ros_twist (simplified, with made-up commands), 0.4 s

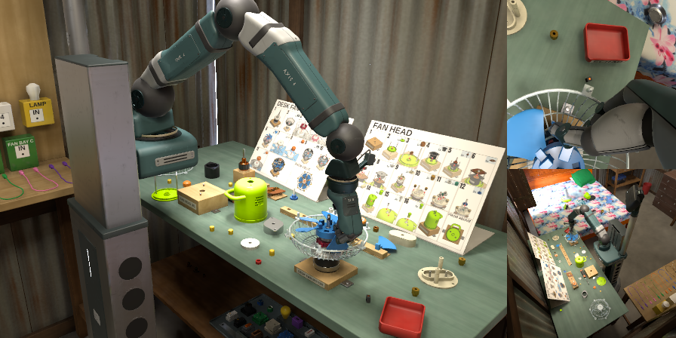R 251 -491 123, 19 57 -80, -25 -76 -60, 0, tips 51 36 121, 20 41 116, 5 40 64. Base. Camera -470 -1103 615, 58 74 -33, 79 -62 0

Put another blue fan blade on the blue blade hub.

twist: {linear: {x: 0.004, y: 0.001, z: 0.000}, angular: {x: 0.00, y: 0.00, z: 0.00}}
gripper: {position: 0.000}
thumb: {thumb_x: -0.005, thumb_y: -0.005, thumb_z: 0.001}
index: {index_x: 0.000, index_y: 0.000, index_z: 0.000}
middle: {middle_x: 0.000, middle_y: 0.000, middle_z: 0.000}
cmd_vel: {linear: {x: 0.000, y: 0.000}, angular: {z: 0.000}}
